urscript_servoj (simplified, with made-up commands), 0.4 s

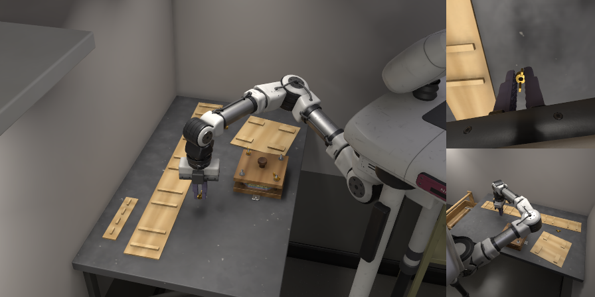R joints 12 108 -85 105 108 -91 140, 589 324 51, 0 0 -100, -71 -70 0, 12. Torso joints 519. Base. Camera -222 960 987, 60 -53 -60, -66 -75 1
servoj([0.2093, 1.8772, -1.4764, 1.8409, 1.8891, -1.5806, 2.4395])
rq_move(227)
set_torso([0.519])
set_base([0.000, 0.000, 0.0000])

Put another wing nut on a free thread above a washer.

servoj([0.3186, 1.9385, -1.3395, 1.8746, 1.9876, -1.6679, 2.3387])
rq_move(254)
